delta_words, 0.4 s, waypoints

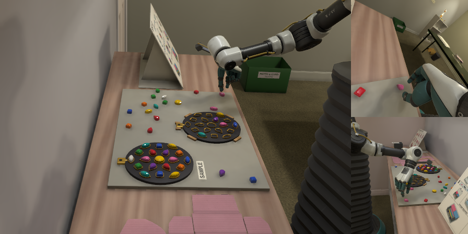R 244 652 1451, 0 100 1, 62 -1 78, 15, tips 15 26 124, 15 68 126, 6 43 74, -10 41 66, -22 39 60. Base. Camera 1510, 3 49 87, 100 -6 0

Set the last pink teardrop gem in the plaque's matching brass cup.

R right 2 down 29 away 7 cw 2t501501500i500499500m500500499r500500499l500500500 B500500500
